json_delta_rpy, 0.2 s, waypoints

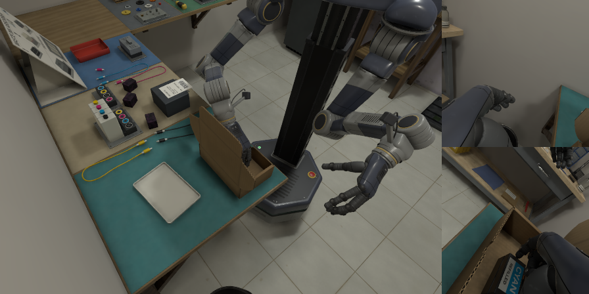R 479 -48 866, 9 -2 -100, 30 95 0, 50, tips 15 3 124, 15 91 125, 6 44 74, -10 40 66, -21 39 59. L 499 234 993, 33 -71 -62, -90 -43 0, 96, tips 15 12 123, 21 -106 124, 4 -106 125, -13 -107 122, -28 -104 102. Base. Camera 930 191 1562, -52 -35 -78, -57 82 1

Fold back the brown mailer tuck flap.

{"right": {"position": {"x": -0.9, "y": 0.1, "z": 5.8}, "rotation": {"roll": 0.2, "pitch": 0.4, "yaw": 0.5}, "grip": 0.53, "thumb": {"thumb_x": 0.3, "thumb_y": -0.1, "thumb_z": -0.1}, "index": {"index_x": 0.0, "index_y": -0.8, "index_z": 0.0}, "middle": {"middle_x": 0.0, "middle_y": 0.0, "middle_z": 0.1}, "ring": {"ring_x": 0.0, "ring_y": 0.1, "ring_z": 0.2}, "little": {"little_x": 0.2, "little_y": 0.0, "little_z": 0.0}}, "left": {"position": {"x": 0.2, "y": -0.7, "z": 0.3}, "rotation": {"roll": 0.4, "pitch": 0.2, "yaw": 0.2}}, "base": {"forward": -0.2, "left": -0.2, "turn_left": 0.0}}
